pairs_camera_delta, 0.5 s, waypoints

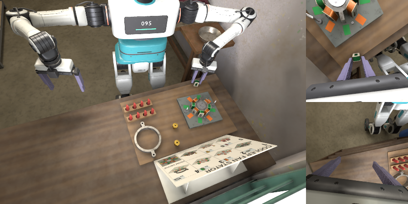R -392 -66 833, -7 52 85, 100 4 6, 128. L 266 -128 1115, -8 51 86, -99 -16 1, 36. Base. Camera 900, 8 -52 -85

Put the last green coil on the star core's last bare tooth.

R: position x=+0 y=+0 z=+0 | L: position x=+1 y=-2 z=-6 rotation rx=+0.1 ry=+0.0 rz=+0.0 grip=-36
